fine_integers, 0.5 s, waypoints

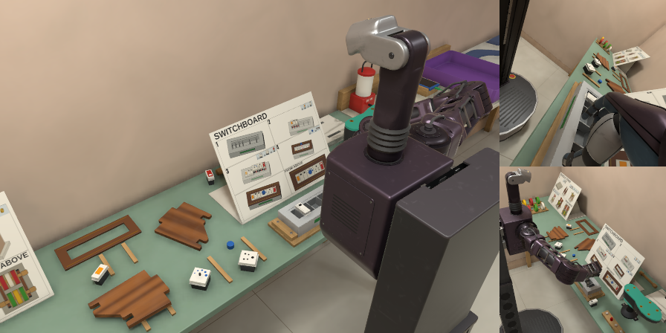R 339 -256 880, 0 0 -100, 10 99 0, 37, tips 12 5 104, 12 73 105, 5 37 62, -9 34 55, -18 33 50. Base. Camera -311 535 1713, 66 -45 -60, -58 -81 -2
33901,-25605,87995,-1603,-31347,11,3729,1204,520,10419,1243,7332,10519,539,3688,6224,-867,3414,5531,-1827,3303,5003,0,0,0

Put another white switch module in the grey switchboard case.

33822,-30851,88011,-12234,-28949,55,3694,1215,514,10416,1242,7265,10519,541,3689,6235,-872,3434,5538,-1789,3264,4993,1,0,0
